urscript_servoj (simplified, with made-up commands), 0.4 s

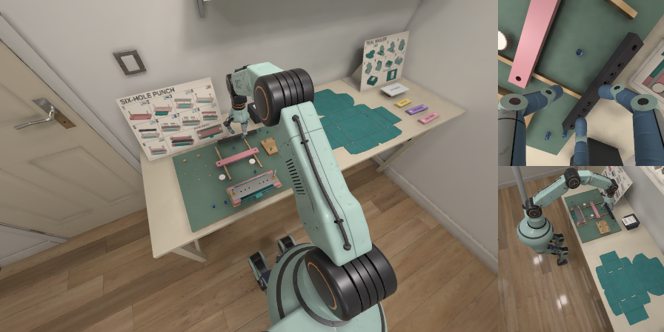R joints 5 46 63 1 61 -4, 612 -51 870, -1 1 -100, 100 -2 -1, 55, tips 0 -36 146, 31 18 147, -31 18 146. Torso joints 233. Base. Head -26 56. Camera 39 179 1469, 51 -25 -83, -44 -90 0
servoj([0.0818, 0.8039, 1.1082, 0.0208, 1.0717, -0.0743])
rq_move(156)
set_thumb([0.000, -0.036, 0.146])
set_index([0.031, 0.018, 0.147])
set_middle([-0.031, 0.018, 0.146])
set_torso([0.233])
set_base([0.000, 0.000, 0.0000])
set_head([-0.4534, 0.9738])

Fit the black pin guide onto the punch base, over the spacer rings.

servoj([0.0700, 0.9651, 0.8517, 0.0205, 1.1562, -0.0391])
rq_move(155)
set_index([0.032, 0.017, 0.146])
